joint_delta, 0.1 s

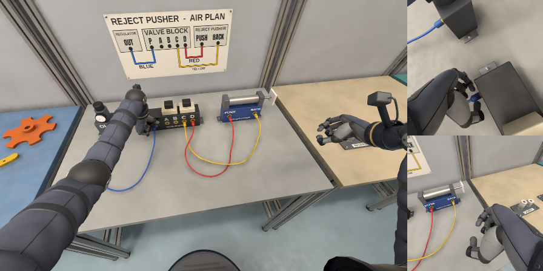R joints -3 39 34 131 54 -92 55, 438 -382 237, 28 52 -81, 82 -57 -9, 14, tips 17 27 106, 17 68 108, 6 43 74, -10 40 66, -21 39 60. L joints 53 9 -27 49 21 -90 115, 695 184 38, 22 -54 -81, 8 -82 57, 13, tips 17 -27 107, 18 -65 108, 7 -44 65, -10 -42 57, -22 -41 52. Torso joints 782. Base. Head -5 49. Camera 128 -6 630, 65 -5 -76, -8 -100 0

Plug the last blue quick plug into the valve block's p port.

R500500500500500500500501t500500500i500500500m500500500r500500500l500500500 L499500500502500499500502t500501500i499497500m500500507r500501505l501501503 B500500500
